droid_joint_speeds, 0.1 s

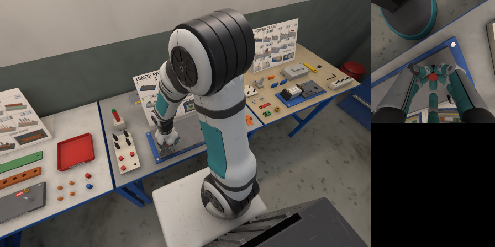R joints -15 17 139 0 24 8, 389 87 78, 0 0 -100, 99 12 0, 17, tips 0 -16 147, 15 -5 146, 10 13 147, -10 14 147, -16 -5 146. Torso joints 740. Base. Head -23 55. Camera 7 159 825, 52 -23 -82, -40 -92 0

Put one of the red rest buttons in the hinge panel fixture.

[0.00, 0.15, -0.02, 0.00, -0.14, 0.00, 0.99, 0.000, 0.000, 0.000, 0.000, 0.000, 0.000, 0.000, 0.000, 0.000, 0.000, 0.000, 0.000, 0.000, 0.000, 0.000, 0.000, 0.000, 0.000, 0.00, 0.00, 0.00]
